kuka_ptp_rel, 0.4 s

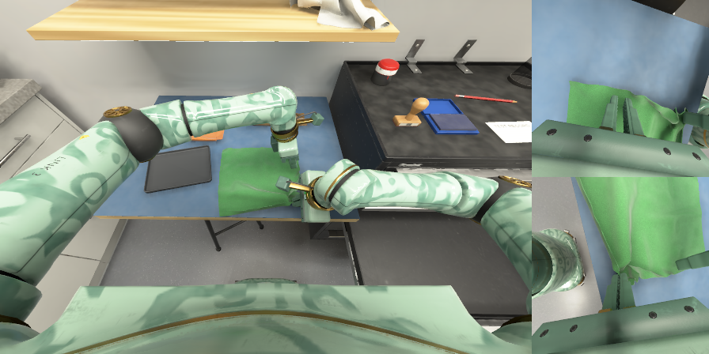R joints 62 40 -80 138 76 -107 33, 360 -87 848, 29 22 -93, 96 1 30, 2. L joints 84 4 -89 74 108 -86 5, 494 -87 850, -4 -27 -96, -100 1 4, 11. Torso joints 280. Base. Head 0 58. Camera 159 0 1301, 53 0 -85, 0 -100 0

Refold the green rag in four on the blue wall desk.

R: GRIP(0.0)
L: PTP_REL {A1 -0.87, A2 -0.38, A3 -0.14, A4 -0.97, A5 -0.86, A6 0.65, A7 -0.81}
